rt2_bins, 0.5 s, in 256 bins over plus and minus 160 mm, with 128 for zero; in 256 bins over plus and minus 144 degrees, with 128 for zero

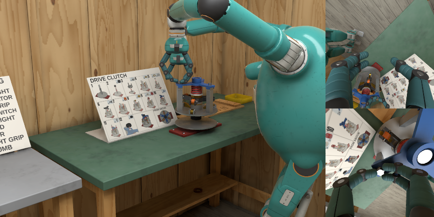R 508 -42 227, 0 -1 -100, -97 -25 1, 9, tips 0 -14 129, 12 13 131, -12 11 131. L 408 239 316, 1 0 -100, 95 33 1, 50, tips 0 34 145, 12 -33 147, -12 -33 146. Base. Camera -167 1655 604, 39 -88 -26, -91 -41 -1

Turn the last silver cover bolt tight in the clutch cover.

0 128 127 128 128 128 108 255 128 128 129 128 129 128 128 129 128 128 128 128 128 128 128 154 128 128 128 128 128 128 128 128 128 128 128 128
